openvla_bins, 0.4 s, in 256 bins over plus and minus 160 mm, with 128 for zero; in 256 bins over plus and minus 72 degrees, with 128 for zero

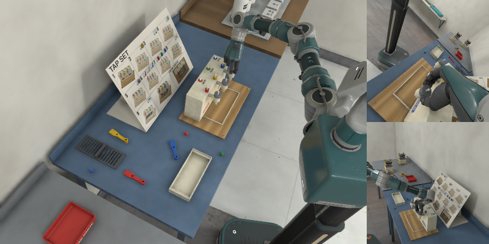R 238 -253 1526, -6 59 80, -26 77 -58, 26, tips 15 23 124, 24 63 126, 7 65 125, -10 43 56, -22 42 51. Base. Camera 2042, 7 -59 -80

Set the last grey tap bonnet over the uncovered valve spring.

127 128 128 122 179 197 28 129 130 127 127 127 128 128 127 128 128 128 128 128 128 128 128 128 128
